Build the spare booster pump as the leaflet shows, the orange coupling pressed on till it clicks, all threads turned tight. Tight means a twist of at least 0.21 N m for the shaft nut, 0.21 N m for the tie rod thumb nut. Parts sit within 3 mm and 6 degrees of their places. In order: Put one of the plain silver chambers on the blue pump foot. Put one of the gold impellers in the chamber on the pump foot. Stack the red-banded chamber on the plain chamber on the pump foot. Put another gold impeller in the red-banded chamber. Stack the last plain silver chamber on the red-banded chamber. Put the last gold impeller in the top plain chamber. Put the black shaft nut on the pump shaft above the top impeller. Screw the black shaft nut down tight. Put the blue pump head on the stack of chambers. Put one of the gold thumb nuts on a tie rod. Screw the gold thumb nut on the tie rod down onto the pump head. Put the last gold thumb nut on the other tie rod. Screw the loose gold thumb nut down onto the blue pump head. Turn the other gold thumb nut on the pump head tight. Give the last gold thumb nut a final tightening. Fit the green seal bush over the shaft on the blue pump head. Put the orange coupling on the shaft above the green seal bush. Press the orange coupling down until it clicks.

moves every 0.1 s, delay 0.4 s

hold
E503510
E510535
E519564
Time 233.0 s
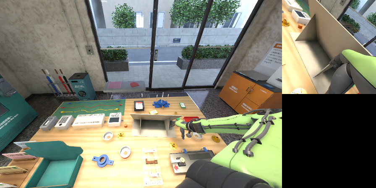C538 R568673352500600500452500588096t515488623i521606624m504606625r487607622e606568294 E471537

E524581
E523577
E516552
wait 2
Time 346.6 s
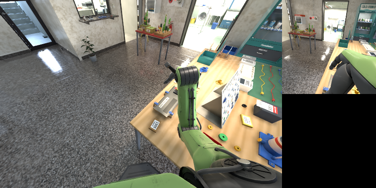C548 R544596364472585544571488570044t515507624i515588625m506544574r490540566e559621290 E492548

R538533503498513501500t500504500i500496500
R538533504498512501500t500501500i500498500
R538534504498512501500t500504499i500494499
R538534504497512501500t500499500i499500500
R538533503498512501500t500499500i500501500
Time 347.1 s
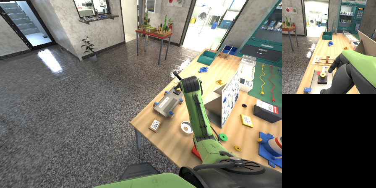C548 R565615366481587545586492551028t515517624i515577626m506544574r490540566e575622278 E492548

R538533503498512502500i500503500
R537533504498511502500
R537532504498510501500
R533530503498509501500
R527527502499507501500
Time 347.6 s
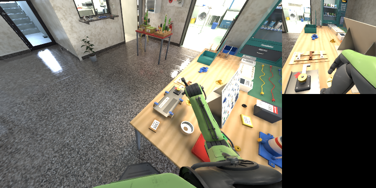C548 R586634368489589545595497530027t515517624i515576625m506544574r490540566e583620272 E492548

R516523501500502501500
R506518499500498500500
R501510499
hold
hold
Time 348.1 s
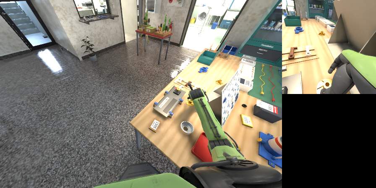C548 R601651370492590543598500517028t515517624i515576625m506544574r490540566e585619271 E492548

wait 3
R501499500
hold
hold
R500500500
hold
R500501500
R500505500500499500500
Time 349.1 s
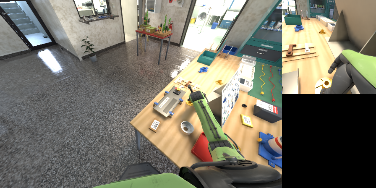C548 R602653370492590543598500519028t515517624i515576625m506544574r490540566e585619270 E492548

R500509500500498500500
R500511500500498500500
R500511500500498500500
hold
R500502499
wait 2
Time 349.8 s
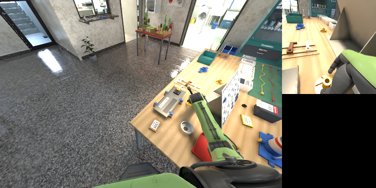C548 R602658370490590543597500522028t515517624i515576625m506544574r490540566e584620269 E492548

Rt500504500i500496500
Rt500505500
Rt500505500i500496500
Rt500504500i500496500
Rt500504500i500496500
Ri500496500
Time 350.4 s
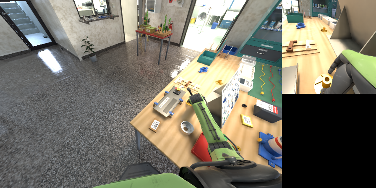C548 R602658370490590543598500522024t515520624i515574625m506544574r490540566e585620269 E492548

Rt500504500i500496500
Rt500504500i500496500
Rt500504500i500496500
Rt500501500i500496500
Rt500498500i500496500
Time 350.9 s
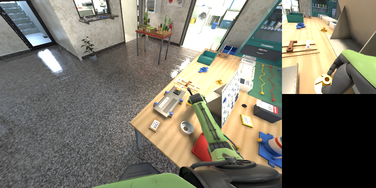C548 R602658370490590543598500522015t515525624i515568625m506544574r490540566e585620269 E492548

Ri500495500
Rt500508498i500493498m500500499
Rt501517496i502487495m500500497r500500497
Rt502523493i503482492
Rm500500497r500500497
Ri503481493m500500497r500500497
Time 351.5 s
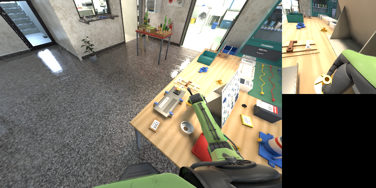C548 R602658370490590543598500522012t515526624i515562626m506544574r490540566e584620269 E492548

Rm500500497
Rm500500497r500500497
R500497500
R500488500500502500500m500500497r500501497
R499476501500504500500
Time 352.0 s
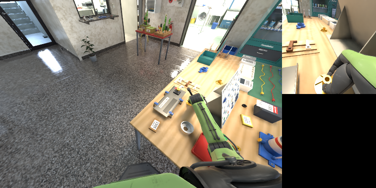C548 R602658370490590543598500522008t515529624i515562625m507544570r490540561e584620269 E492548

R495463500500506500500m500500497r500501498
R490456499500506500500
R479457498500501500500m500501498r500501499
R467464496500494500500
R457476495500489500500
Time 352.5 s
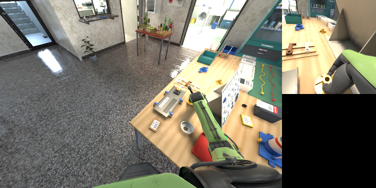C548 R601651370492590543598500518008t515530624i515562625m507544566r490541558e585619271 E492548

R452485495500485500500
R450490496499483500500
R450491496500482500500
R449491496500482500500
R449492496500482500500
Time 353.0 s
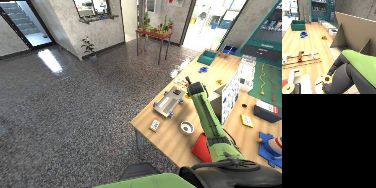C548 R585633368489590543597500526009t515530624i515562625m507545563r490542556e581620274 E492548

R450491497500482500500
R451491497500482500500
R452492496500483501500
R455492496500484501500
R465493497500487500500
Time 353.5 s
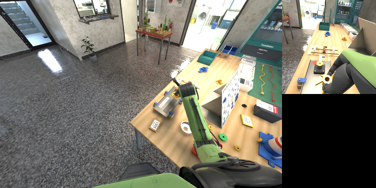C548 R558628365476590536583500556009t515530624i515562625m507545563r490542556e567627275 E492548

R475495498500491500500
R487498499
R495499500500499501500
hold
hold
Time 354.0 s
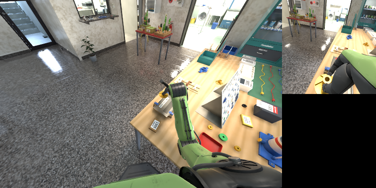C548 R536624363467590528563500577009t515530624i515562625m507545563r490542556e552631277 E492548

hold
B492500494
B477500483
B462501470
R502496493 B451502461
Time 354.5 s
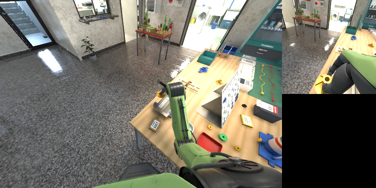C548 R534624363465590527562500579009t515530624i515562625m507545563r490542556e551631277 E492548

R502497495 B445502457
B445502458
B450502461
B459501468
B472501479
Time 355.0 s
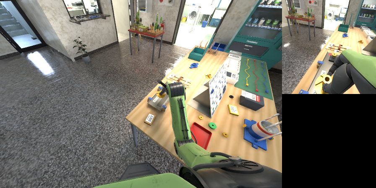C548 R534624363465590527562500579009t515530624i515562625m507545563r490542556e552631273 E492548

B488500489
R498501504 B500500490
B505500477
R500501501 B507500458
R503499497 B508500444
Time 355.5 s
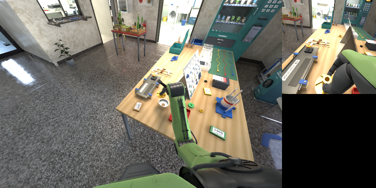C548 R534623363465590528562500579009t515530624i515562625m507545563r490542556e551631279 E492548

B509500437
R500499500500500500500 B508500438
B508500445
B506500458
B504500474
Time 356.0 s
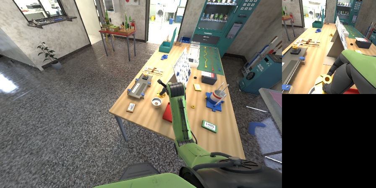C548 R534624363465590527562500579009t515530624i515562625m507545563r490542556e552631277 E492548

hold
R498499500
hold
hold
hold
